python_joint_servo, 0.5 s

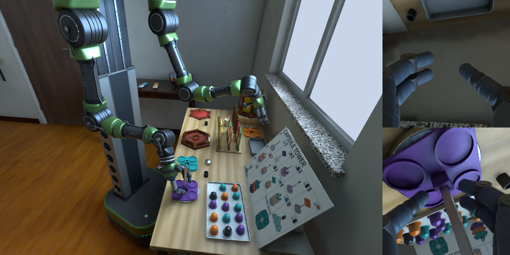R joints -9 -13 107 -27 -71 -79, 481 -169 51, 39 32 -86, -23 94 25, 36, tips 0 -30 146, 12 23 147, -12 23 146. L joints 2 19 95 -44 -90 -80, 667 324 213, 49 9 -87, -17 99 0, 31, tips 0 24 146, 12 -23 147, -12 -23 147. Torso joints 644. Base. Camera 809 -675 722, -44 73 -53, 85 53 3
right.servo_j([-0.157, -0.219, 1.870, -0.464, -1.247, -1.372])
right.gripper.move(0.036)
right.move_thumb(0.000, -0.030, 0.146)
right.move_index(0.012, 0.023, 0.147)
right.move_middle(-0.012, 0.023, 0.146)
left.servo_j([0.029, 0.332, 1.651, -0.765, -1.571, -1.399])
left.gripper.move(0.031)
left.move_thumb(0.000, 0.024, 0.146)
left.move_index(0.012, -0.023, 0.147)
left.move_middle(-0.012, -0.023, 0.147)
torso.move(0.644)
base.move(0.000, 0.000, 0.000)

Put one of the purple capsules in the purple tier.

right.servo_j([0.035, -0.180, 1.935, -0.365, -1.360, -1.769])
right.gripper.move(0.031)
right.move_thumb(0.000, -0.025, 0.146)
right.move_middle(-0.012, 0.024, 0.146)
left.servo_j([0.029, 0.334, 1.647, -0.765, -1.570, -1.398])
left.move_thumb(0.000, 0.025, 0.146)
left.move_index(0.012, -0.024, 0.147)
left.move_middle(-0.012, -0.024, 0.147)
